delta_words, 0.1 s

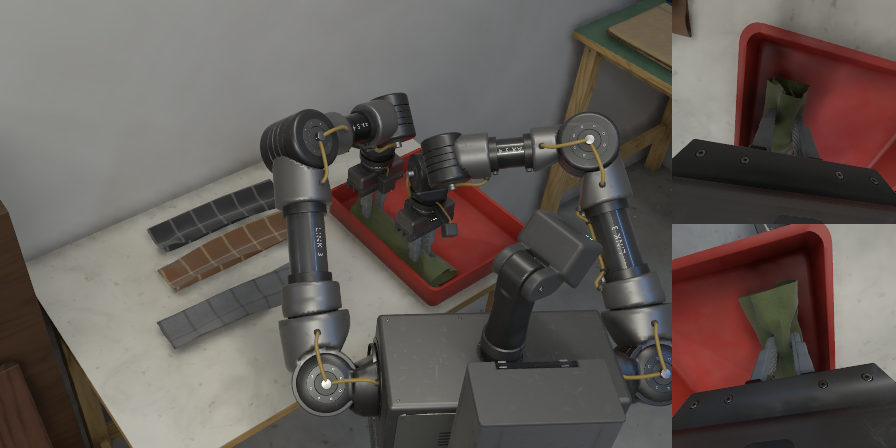R 206 1168 1151, 0 100 0, -79 0 -61, 21. L 116 1165 1269, 0 100 0, 80 0 60, 24. Base. Camera 1212, 2 69 72, 100 -3 0

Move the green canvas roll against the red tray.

R right 0 close 3 L right 0 close 3 B500500500
